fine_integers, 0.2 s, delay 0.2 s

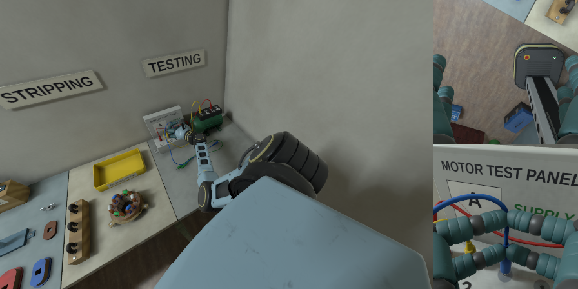R 634 -433 125, 99 -11 -9, -11 -99 3, 0, tips 19 -5 109, 19 7 109, -19 8 108, -19 -7 108. L 474 309 291, 0 0 -100, 0 -100 0, 112, tips 19 66 131, 19 -66 131, -19 -66 131, -19 66 131. Base. Head -57 49. Camera 96 -64 663, 36 -55 -76, -84 -55 0
63375,-43315,12451,22473,-955,20572,0,1857,-456,10911,1857,714,10920,-1857,760,10804,-1857,-727,10817,47410,30914,29098,31399,6,-33,11170,1857,6611,13104,1857,-6610,13103,-1857,-6610,13103,-1857,6615,13101,0,0,0,-9915,8576

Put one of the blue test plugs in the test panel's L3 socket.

63261,-43302,12049,22484,-960,20561,0,1857,29,10568,1857,-56,10385,-1857,202,10404,-1857,-173,10418,47390,30944,29098,31398,7,-37,11170,1857,6611,13104,1857,-6610,13103,-1857,-6610,13103,-1857,6615,13101,-6,-6,-1,-9913,8577
